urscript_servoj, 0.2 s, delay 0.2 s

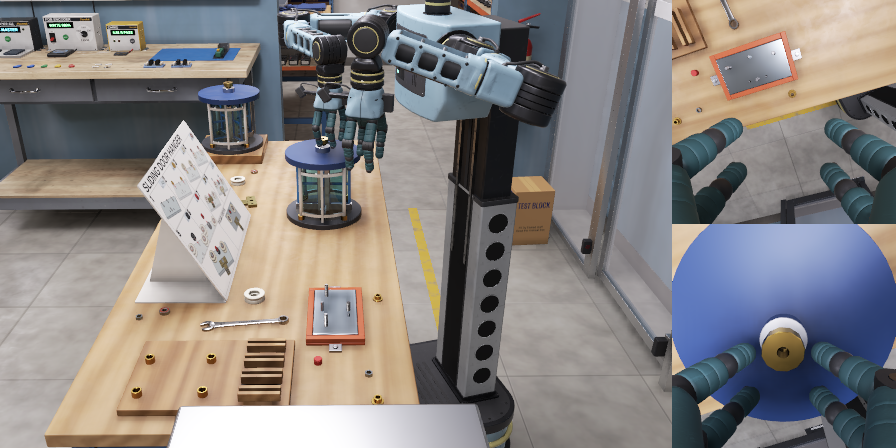R joints 89 27 -90 126 -91 90 46, 312 -29 212, 0 0 -100, -61 -79 0, 38, tips 18 -27 131, 19 27 131, -19 27 131, -19 -27 131. L joints 110 92 -89 117 -81 107 -97, 363 409 321, 1 -1 -100, -55 -84 0, 56, tips 19 36 131, 19 -37 131, -19 -36 131, -19 36 131. Torso joints 808. Base. Camera 732 1530 755, -24 -87 -44, -96 27 -1
servoj([1.5597, 0.4717, -1.5728, 2.1962, -1.5881, 1.5695, 0.8073]) # right
rq_move(168) # right
set_thumb([0.018, -0.027, 0.131]) # right
set_index([0.019, 0.027, 0.131]) # right
set_middle([-0.019, 0.027, 0.131]) # right
set_ring([-0.019, -0.027, 0.131]) # right
servoj([1.9162, 1.6048, -1.5602, 2.0377, -1.4135, 1.8760, -1.6898]) # left
rq_move(126) # left
set_thumb([0.019, 0.036, 0.131]) # left
set_index([0.019, -0.037, 0.131]) # left
set_middle([-0.019, -0.036, 0.131]) # left
set_ring([-0.019, 0.036, 0.131]) # left
set_torso([0.808])
set_base([0.000, 0.000, 0.0000])

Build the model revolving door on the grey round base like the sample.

servoj([1.5542, 0.5467, -1.5701, 2.2490, -1.5887, 1.5696, -0.2624]) # right
rq_move(169) # right
set_thumb([0.018, -0.028, 0.131]) # right
set_index([0.019, 0.028, 0.131]) # right
set_middle([-0.019, 0.026, 0.131]) # right
set_ring([-0.019, -0.026, 0.131]) # right
rq_move(127) # left
set_ring([-0.019, 0.036, 0.132]) # left
set_base([0.000, 0.000, -0.0001])
